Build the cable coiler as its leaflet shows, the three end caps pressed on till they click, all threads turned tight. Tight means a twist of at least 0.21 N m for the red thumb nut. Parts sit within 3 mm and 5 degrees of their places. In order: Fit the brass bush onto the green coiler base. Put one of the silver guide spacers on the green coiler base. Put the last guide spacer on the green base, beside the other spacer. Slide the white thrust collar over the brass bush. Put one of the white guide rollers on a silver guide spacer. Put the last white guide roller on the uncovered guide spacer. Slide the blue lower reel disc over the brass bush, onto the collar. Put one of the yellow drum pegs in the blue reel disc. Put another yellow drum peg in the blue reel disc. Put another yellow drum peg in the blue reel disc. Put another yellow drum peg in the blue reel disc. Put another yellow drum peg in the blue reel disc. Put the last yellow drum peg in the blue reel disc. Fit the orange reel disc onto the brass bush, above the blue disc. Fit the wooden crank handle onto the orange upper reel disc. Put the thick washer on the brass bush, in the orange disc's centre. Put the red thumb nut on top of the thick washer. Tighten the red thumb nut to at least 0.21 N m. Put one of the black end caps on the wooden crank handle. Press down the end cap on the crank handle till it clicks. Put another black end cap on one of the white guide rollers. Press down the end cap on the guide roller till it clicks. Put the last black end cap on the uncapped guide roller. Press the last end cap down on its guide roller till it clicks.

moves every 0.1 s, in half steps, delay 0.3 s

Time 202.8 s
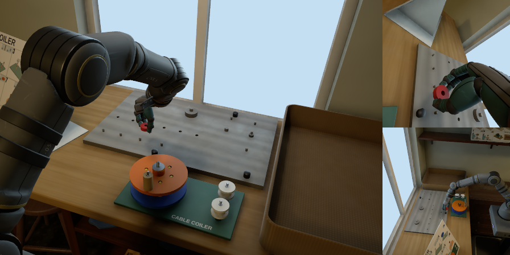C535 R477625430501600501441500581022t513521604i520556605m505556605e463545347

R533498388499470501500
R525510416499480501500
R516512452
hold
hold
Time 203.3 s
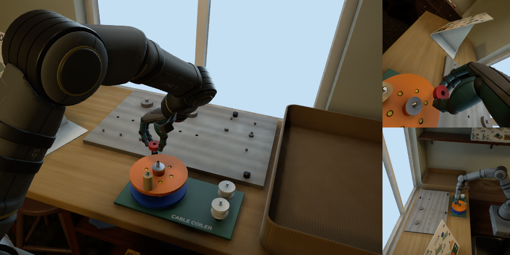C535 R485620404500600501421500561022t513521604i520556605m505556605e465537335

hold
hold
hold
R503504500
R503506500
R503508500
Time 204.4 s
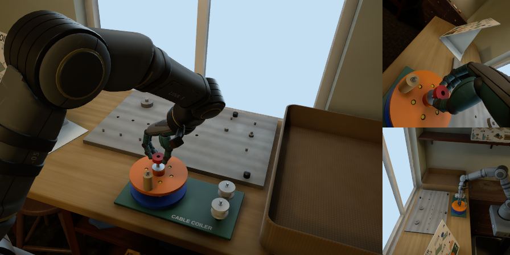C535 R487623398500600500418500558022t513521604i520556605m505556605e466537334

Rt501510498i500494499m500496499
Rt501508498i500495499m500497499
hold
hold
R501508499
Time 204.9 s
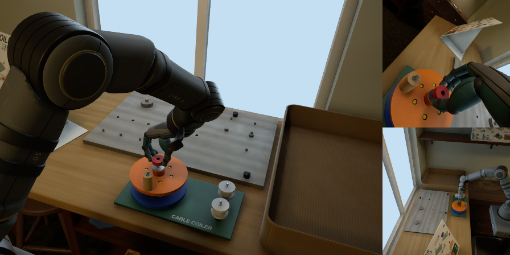C535 R487625398500600500418500558022t513521604i520557605m505556605e467538334

R501512499
R501512499
R501508499
hold
Rt502509498i499493498m500495498
Rt502510498
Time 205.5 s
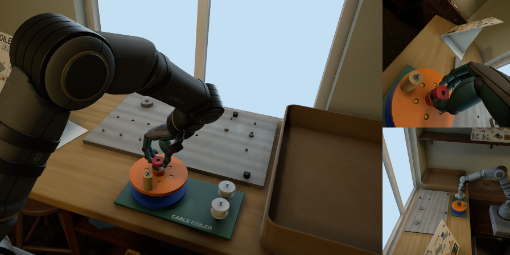C535 R487626398500600500418500558023t513521604i521557605m505556605e467538334

Rt502511497m500494498
R501500499500504500500t502513497i498492498m500493498
R501500499499524501500t503516496i498490498m500492498
R501500499499550501500
R501500499500584500500m500492497
R500500500500608500500
R500500500500626500500
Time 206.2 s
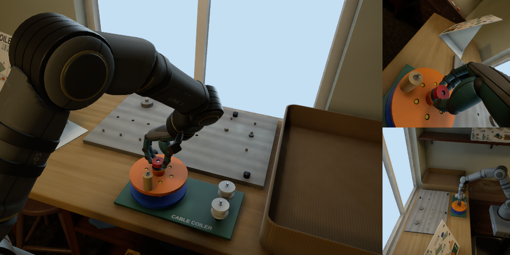C535 R487626398500600500422500563022t512522604i520556605m505556605e467538334

R500502500500632500500
R501502499500630500500
R500502497497624500500
R500502497497606500500
R500502497499582499500
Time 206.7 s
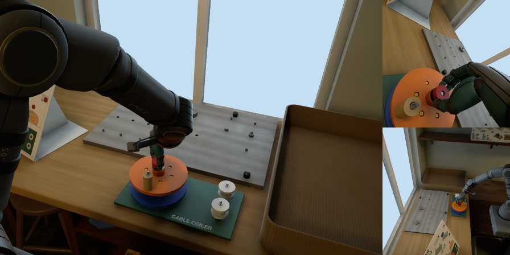C535 R487626398500600500485500599021t513521604i520555606m505555605e457530327

R500502500501562499500
R500502500501550499500
R500502500500544500500
R500502500500542500500
R500504500499548499500e419514544
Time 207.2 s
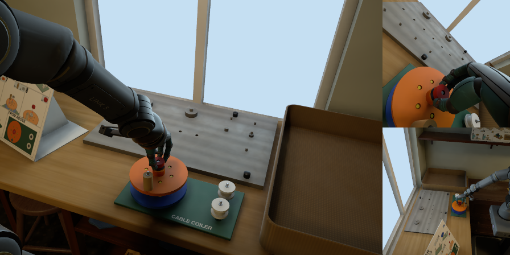C535 R487626397500600500546501589021t513522604i520556606m505556605e447527324

R500504500499558499500
R500502500497570497500
R500500500497580497500
R500498500497596497500e347596578
R500498503500612497500
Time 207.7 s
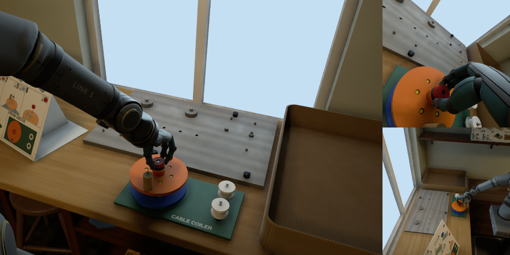C535 R487627397498600500572501569021t513522604i520556606m505555605e434528331

R500500503498626496500
R500500503498630496500
R499500501498616496500t503517495i498490497m500494498
R500502500498594496500t503513497i499493498m500496499
R500502500497562497500t501504499i500498499m500498499
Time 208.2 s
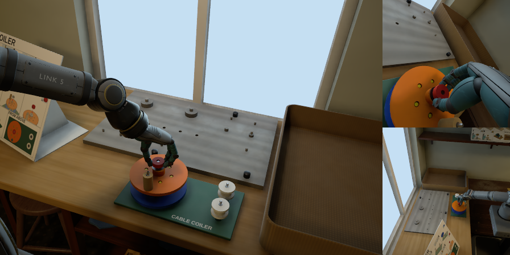C535 R487626397498600500600502507021t513522604i520556606m505555605e407545346

R501504501499532499500t500499500i500501500m500500499
R501502501499490501500t501499500i500501500m500501500
R501502501499450501500t501498500i500502500m500502500
R501500501500410500500t501498500i500503500m500502500
R500500500500380500500t500495500i500507500m500506500
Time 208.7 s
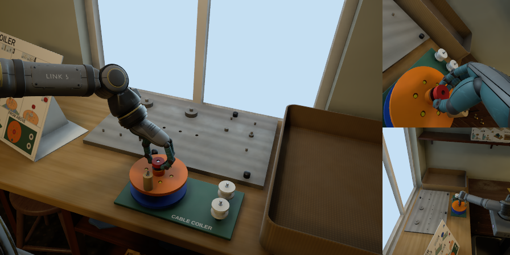C535 R487627397500600500591500458024t512520604i521557606m505556605e403562356

R501500499500362500500t500496500i499505500m500506500
R501502496500358500500
R501500499503382500500t500499500m500502500
R501498501504414498500
R500494503504440498500
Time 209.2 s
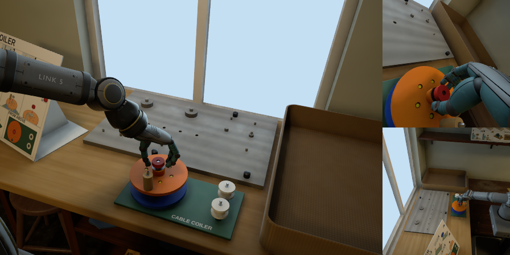C535 R487627397499600499597501523035t513516605i520563606m505563605e406547347

R500496503503454500500i500499500
R501496501501458501500
R501498501501460501500
R501496501501460501500
R501496501501460501500t500501500e566492463
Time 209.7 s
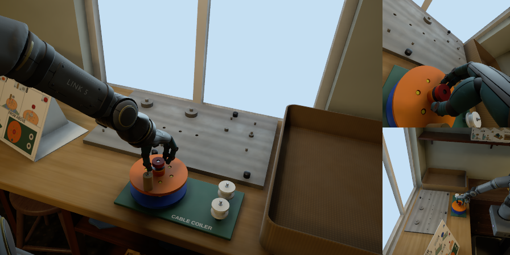C535 R487627397500600499572501570036t513515605i520563606m505564605e430529333

R501494501503460500500
R501494501501460499500
R501494501501458499500
R501494501500458500500
R501496501501458501500
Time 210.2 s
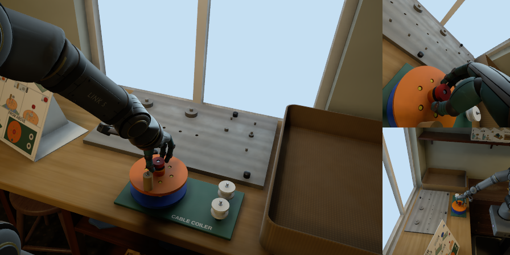C535 R487628397499600500551501586035t513515605i520563606m505564605e444527326

R500496503501458501500
R501498501503454500500
R501498501501426501500e538512506
R501500501501394501500
R501500501501368501500
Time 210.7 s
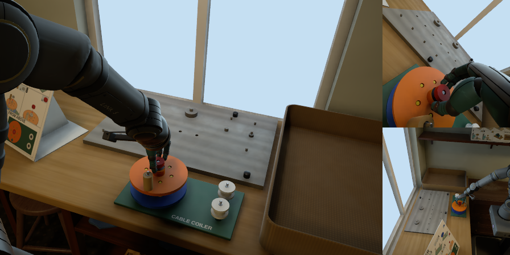C535 R487627397500600499525501597035t513516605i520563606m505564605e452527322

R503500497501360501500t500503500i500496500m500498500
R504500496500374500500t500505500i500494500m500495500
R504502493500398500500t500505500i500494500
R504502496500434500500t500505500i500494500m500495500
Rt500504500i500499500m500495500
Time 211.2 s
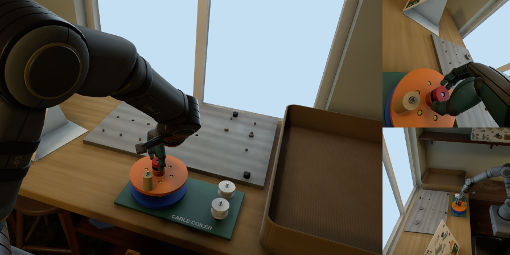C535 R486627398500600500453500588032t513517605i520561606m505563605e463532325

Rt500499500
Rt500503499i500495499m500499500
Rt500509498i499492498m500497499
Rt500513497i499491498m500496498
R501500499500504500500m500495498
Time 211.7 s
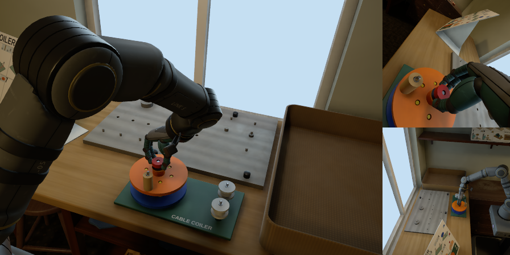C535 R487627397500600500424500565025t514520605i520558606m505557606e470538330

R500500500500526500500i499491498
R500500500500556500500m500494498
R501500501500592500500t500512497
R500500503500620500500
R501500501499638501500t501513496
R501500501499640501500t502516496i498491498
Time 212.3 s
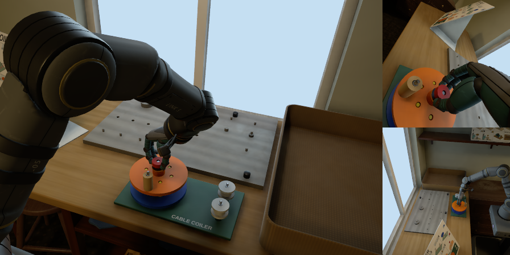C535 R487627397500600500436500577022t513522604i521556606m506557605e469536328

R503500500500616500500t502518495i498492497m499494498
R503500500499584499500
R503500500499560499500
R503500500499546499500t503517495
R503500500500542500500
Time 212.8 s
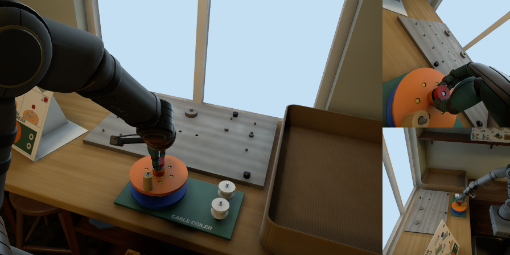C535 R486627397499600500515500599021t512521604i520555606m505556605e455528323

R503500500500540500500
R501502499500540500500
R501502499500540500500
R501502499500542500500
R503502500499542499500
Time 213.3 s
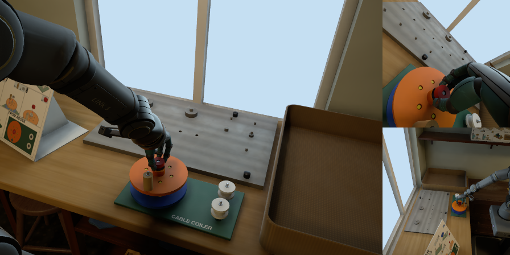C535 R487627397499600500545501589021t513522604i520555605m505556605e448527324

R503500500499544499500e423514540
R503500500499544499500
R503500500499546499500
R504500498499546499500
R504500498499566499500
